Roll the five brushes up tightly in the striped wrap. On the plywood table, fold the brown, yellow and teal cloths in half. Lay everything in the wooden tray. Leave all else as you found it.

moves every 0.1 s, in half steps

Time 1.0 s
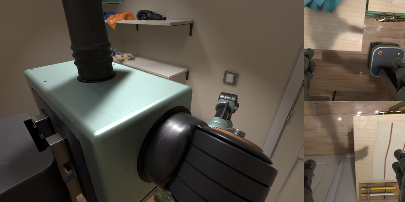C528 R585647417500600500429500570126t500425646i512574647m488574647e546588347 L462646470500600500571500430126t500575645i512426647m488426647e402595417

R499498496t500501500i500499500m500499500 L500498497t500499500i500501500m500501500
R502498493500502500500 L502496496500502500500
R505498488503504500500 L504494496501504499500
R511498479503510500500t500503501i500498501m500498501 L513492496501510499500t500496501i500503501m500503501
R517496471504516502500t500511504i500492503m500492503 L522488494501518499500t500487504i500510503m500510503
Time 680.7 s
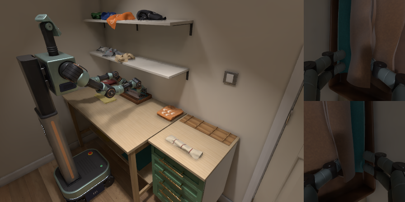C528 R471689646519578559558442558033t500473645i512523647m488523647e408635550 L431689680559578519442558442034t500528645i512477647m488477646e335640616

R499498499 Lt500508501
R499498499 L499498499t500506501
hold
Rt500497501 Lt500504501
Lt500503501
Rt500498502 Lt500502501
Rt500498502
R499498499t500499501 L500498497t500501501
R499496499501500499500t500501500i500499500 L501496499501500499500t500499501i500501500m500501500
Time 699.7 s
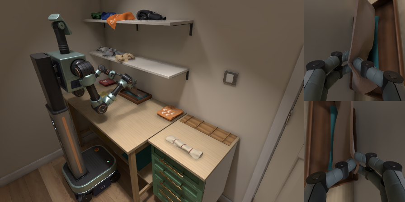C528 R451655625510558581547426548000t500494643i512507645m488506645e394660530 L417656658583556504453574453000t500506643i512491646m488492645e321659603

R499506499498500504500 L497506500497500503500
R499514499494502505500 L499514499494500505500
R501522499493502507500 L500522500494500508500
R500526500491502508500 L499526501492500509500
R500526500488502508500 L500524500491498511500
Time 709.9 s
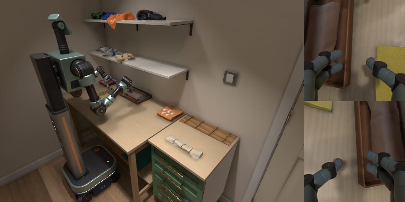C528 R437672609488580559565462565039t500472646i512528647m488527647e393661525 L398672648558581488434538435039t500529646i512472647m488472647e315660604

hold
hold
B500501500
B497507500
B492518500
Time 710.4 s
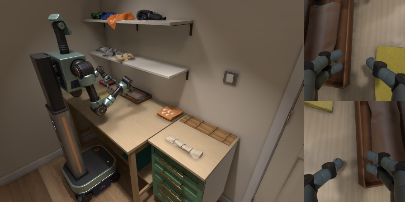C528 R437672609487580558565462566039t500472646i512528647m488527647e393661526 L398672649558580487434537434039t500529646i512472647m488472647e313661605

B486530500
B482541500
B478549500
L496498501500500500500 B476555500
B475557500
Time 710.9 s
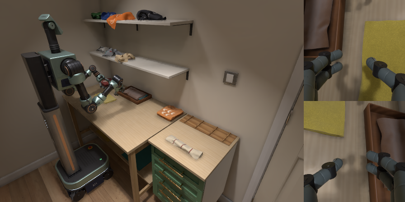C528 R416672617487580559565462566039t500472646i512528647m488527647e369661535 L377672656558580488434537434039t500529646i512472647m488472647e290661614

B477553500
B478549500
B482541500
B486532500
L503498497 B491520501
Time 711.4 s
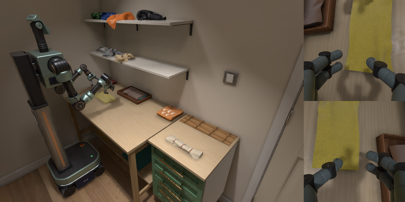C528 R387672628488580558565462566039t500472646i512528647m488527647e344661544 L348672668558580487434537434039t500529646i512472647m488472647e265660623

hold
hold
B500500500
R503504500496500501500 L503504500500500503500
R500508506493500501500 L501510507498500507500
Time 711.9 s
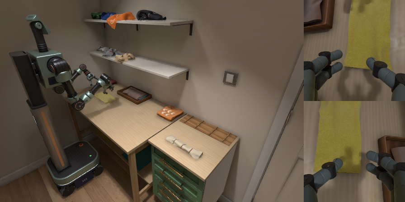C528 R387673629487581557565463566039t500472646i512528647m488527647e342660546 L347673668557581488434537434039t500529646i512472647m488472647e263660624

R506520510484502503500 L511520512495498512500
R519532512477504504500 L523530511493498519500
R526536514474504504500 L528536513493498522500
R523536514473502506500i500499500 L529536514493498525500
R519534512473502506500 L525534516494498524500
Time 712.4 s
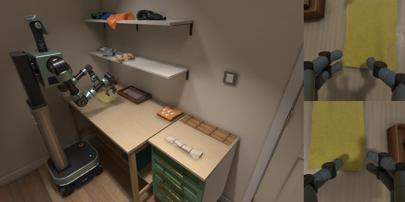C528 R391681632485589543568478570039t500472646i512528647m488527647e347657557 L351681672544588484430522432039t500529646i512472647m488472647e276657628

R518534514474504504500t500501500m500499500 L523532514493498522500
R519534512474504504500 L523534514493498522500
R519532512477504504500 L523532511495498521500
R515524511483502505500 L518524508495498515500
R508512506489500502500 L510512505498498510500
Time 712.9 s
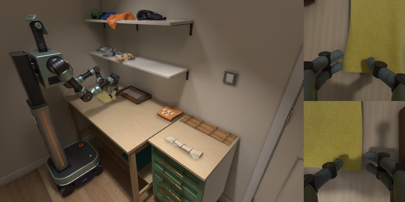C528 R396691636480596520571500571037t500472646i512527647m488527647e354652568 L358691676525594477429502430039t500529646i512472647m488472647e287651635

R503504500 L501504501
hold
hold
hold
R500500500 L500500500
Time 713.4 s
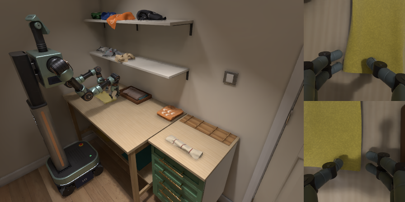C528 R397692636480596518570501571037t500472646i512527647m488526647e354651569 L359691676523595478429500429039t500529646i512472647m488472647e288651636

R499504499 L500504500
R497506500 L500508503
R497510500 L499510501
R497512500 L499512501
R497512497t500501500i500499500m500499500 L500512500
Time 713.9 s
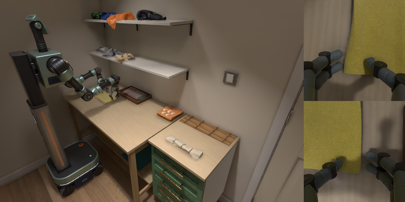C528 R397694636481596518570501571037t500472646i512527647m488526647e354652569 L359694677523595478429500429039t500529646i512472647m488472647e288651636

R497508497 L500508500
R499504499 L500504500
Lt500501500
hold
L499500499
hold
Lt500499500
Rt500500499
Rt500501500m500499500 Li500501500m500501500
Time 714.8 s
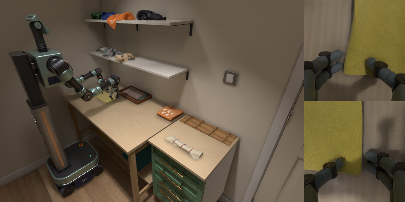C528 R396696636480596518570501571035t500473645i512526647m488526647e354652568 L359696677523595477429500429040t500529646i512472647m488472647e287651637

R499500499t500505499i500497499m500496499 L500500500t500496499i500504499m500503499
R497500497t500503500i500497500m500497500 L501500501t500497500i500503500m500503500
Rm500497499 L501498501500500500500t500496499i500503499
Rt500502500i500498500m500498500 L501498501t500494499i500504499m500504499
R497498500 L501500501t500491497i500507498m500507498
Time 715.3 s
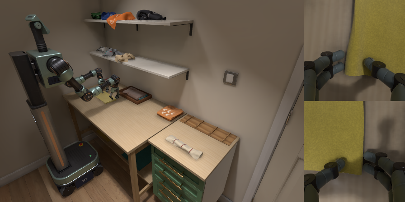C528 R396696636480596518570501571029t500476645i512523646m488522646e354652568 L359696678523595477429500429031t500524645i512477646m488476646e288650637

R496498498t500506499i500496499m500496499 Lt500492498
Rt500509497i500494498m500494498 Lt500494498i500505499m500505499
Rm500494499 Lt500497500i500502500
Rt500506498i500496499m500495499 Li500502500
R499500499499500501500i500497500 Lt500500501i500501501m500501501
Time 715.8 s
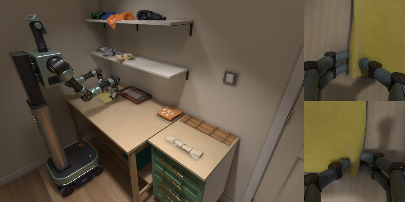C528 R396696636480596518570501571015t500485643i512518645m488516645e353652568 L360696678523595477429500429018t500518643i512482645m488482645e288650637

Rm500497500 L500498500t500499501m500501501
Rt500502500i500497500m500497500 Lt500498500i500502500m500502500
R497498497i500498500 Lm500502500
Ri500498500 Lt500499500
R497498497m500498500 Li500501500
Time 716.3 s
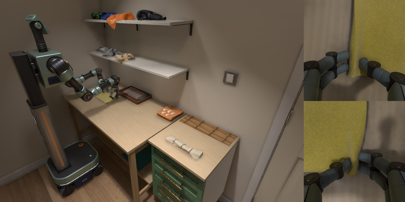C528 R396696635480596517570502571010t500487643i512514645m488514645e354652568 L360696678523595477429500429016t500517644i512484645m488483645e288650638

Rt500502500i500498500m500498500 Lt500499500m500501500
R497500497t500503500i500498500m500497500 Lt500495499i500503500m500504500
R497500497501500499500i500498500m500497499 Li500504499m500504499
R497498497t500503500i500497500m500496499 Lt500495499i500504499m500504499
Rt500503500m500496499 Lt500496499i500504499m500504499
Rt500503499i500497499m500496499 L499498499501500499500
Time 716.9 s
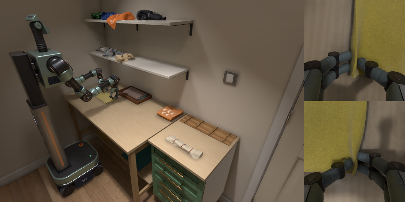C528 R395696635480596518570501571006t500489643i512513645m488512645e353652567 L360696678523595477429500429009t500513643i512488645m488486645e288650638

R497500497501500499500t500504499i500496499m500496499 Lt500497499i500503500m500504499
Rm500496499 Lt500497499
R497498497501500499500 L499498499501500499500
R497500497501500499500 Lt500497499m500504499
Rt500504499i500497499m500496499 L499500499501500499500i500502499
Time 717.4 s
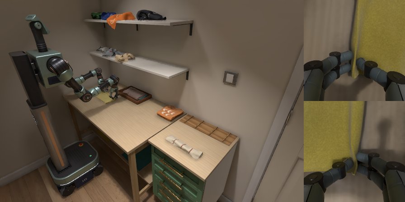C528 R395695635481596519570500571003t500490643i512511645m488510645e352653567 L360695678524595478429502429006t500511643i512489645m488488645e288650637

R499500499501500499500
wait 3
Rt500509496i500493497m500492497 Lt500492497i500506498m500507498
Rt500515492i500488495m500487495 Lt500485493i500511495m500512495
Rt500516492i500487495 Li500512495m500513495
Rm500487495 Lt500486493m500513495
Lt500486493
Rt500516492
Rm500486494
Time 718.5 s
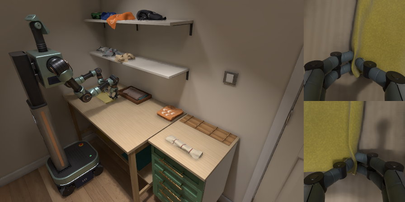C528 R395695635482596519570499571001t500491643i512509645m488509645e352653566 L360696678524595479429502429002t500509643i512491644m488489645e288651637

R499498499501502499500 L499494499500500497500
R497492497504502499500 L497488497500500494500
R496480496509500498500 L493478495500500492500
R495464494516500497500i500488495 L489464491501502486500
R492456491520500495500 L485456486501502480500
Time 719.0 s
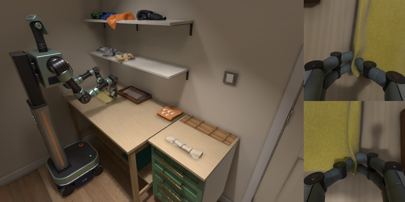C528 R395691634483595526571493570001t500491644i512509645m488509645e350655564 L359691677530593479429507430002t500509643i512491644m488489645e285652635

R491454490520500495500 L483454483503502479500
R489456488520498495500 L483456483505502479500
R489458488520498493500 L483458483507502481500t500486493i500512495m500514494
R489458488520498493500 L483458483507502481500
R488456489520498493500t500516492 L483458483508502482500
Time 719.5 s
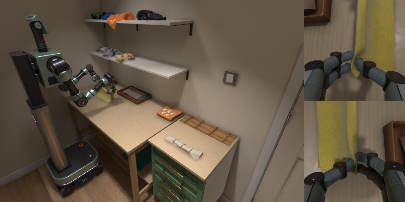C528 R392678631489589545569474568001t500492643i512509645m488509646e346658555 L354678673549586484432526432002t500509643i512491645m488489645e276657629

R488456489520496493500 L484456485508502482500
R491456490520496493500 L485456486510502481500
R494456490519498491500 L487456488510502481500t500485493
R492454491519498491500 L487454488511502482500
R493454493520498490500t500516492 L488454489511502482500
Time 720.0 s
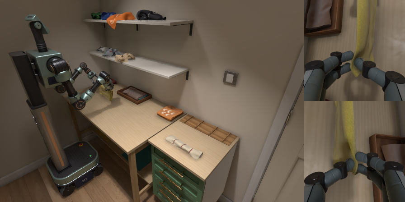C528 R390666630495579561564456563000t500492643i512509645m488510646e344660547 L351666670563577491437544436001t500508643i512491645m488489646e268659624

R493456493519496488500 L491454490511502482500
R493460495515496490500i500487494 L492460491511502485500
R495472497510498494500m500485493 L493474493508502488500
R497484497507500496500 L496486496
R499494499 L497494500
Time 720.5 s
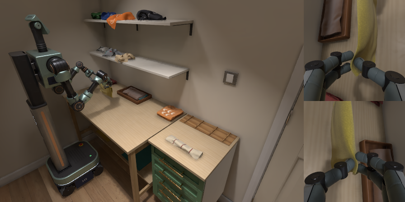C528 R389659629499573569560445559000t500493643i512509645m488510646e344661542 L350658668570571495441555441001t500508643i512491645m488489646e264660621

hold
L499498499
hold
hold
hold
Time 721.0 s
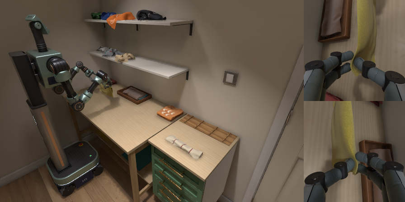C528 R389659629499573569560445559000t500493643i512509645m488510646e344661542 L350658668570571495441554440001t500508643i512491645m488489646e264660621

hold
B501498500
B504490500
B509478500
B514465499
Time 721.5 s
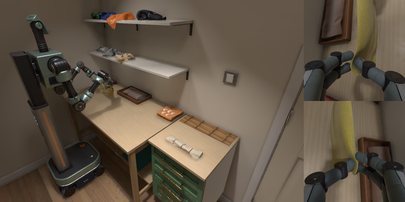C528 R394658627499573569559445559000t500493643i512509645m488510646e348661540 L355658666571571495441555440001t500508643i512491645m488489646e269660620

B518455499
B521448499
B523443499
B523443499
B521447499
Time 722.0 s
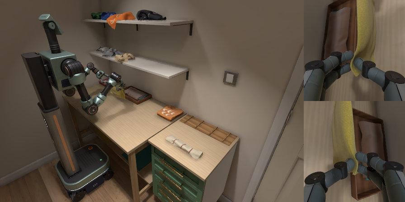C528 R425659614499573569560445559000t500493643i512509645m488510646e375661528 L386658653570571495441554441001t500508643i512491645m488489646e297660608

B520451499
B516461499
B512471500
B506484500
hold
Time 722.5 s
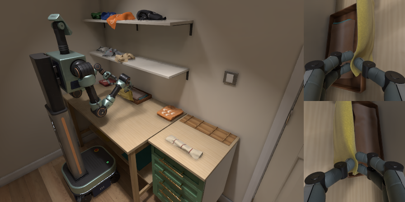C528 R442659606499573569560446558000t500493643i512509645m488510646e394661520 L403658646570571495440554441001t500508643i512491645m488489646e316660600

hold
hold
hold
hold
hold
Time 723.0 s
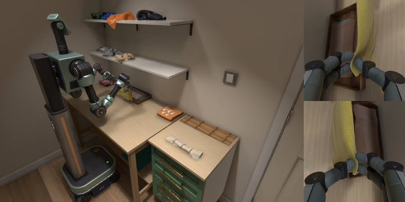C528 R440659607499573569560445558000t500493643i512509645m488510646e394661520 L401658646570571495440554441001t500508643i512491645m488489646e316660600

hold
hold
hold
hold
hold
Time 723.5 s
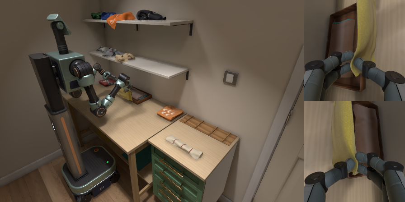C528 R440659607499573569560445558000t500493643i512509645m488510646e394661520 L401658646570571495441554441001t500508643i512491645m488489646e316660600

hold
hold
hold
hold
hold
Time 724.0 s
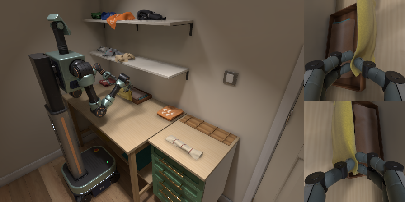C528 R440659607499573569560445558000t500493643i512509645m488510646e394661520 L401658646570571495441554441001t500508643i512491645m488489646e316660600

hold
hold
hold
hold
hold
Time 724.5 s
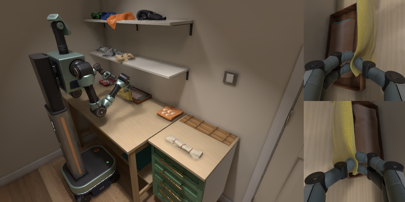C528 R440659607499573569560445558000t500493643i512509645m488510646e394661520 L401658646570571495441554441001t500508643i512491645m488489646e316660600

hold
hold
hold
hold
hold
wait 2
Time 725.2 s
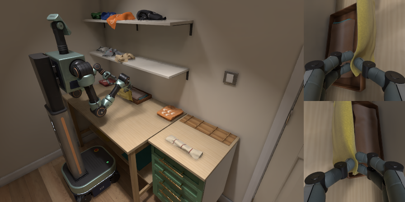C528 R440659607499573569560445558000t500493643i512509645m488510646e394661520 L401658646570571495441554441001t500508643i512491645m488489646e316660600

R503498503503500497500 L501498504503500497500
R505498509506500495500 L505498509506500495500
R510498518509498492500 L510500518509500492500
R517498528512498489500 L515500526512498489500i500513495
R521498532513498488500 L519500531513498488500
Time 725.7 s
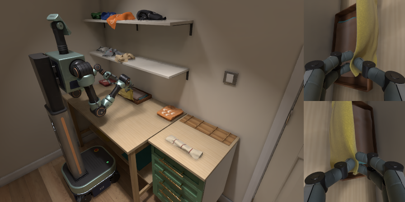C528 R443659611502568573556438555000t500493643i512509645m488510646e394661521 L404659650574567499444561444001t500508643i512491645m488489646e314661601

R519500531509500489500 L519500531510498491500
R519502531506502492500 L519502531509496495500m500515494
R519504531503502495500 L518506529509496498500
R518512529500502494500 L518512529507496499500i500513494
R517518528499504496500 L517518528506496500500t500485493
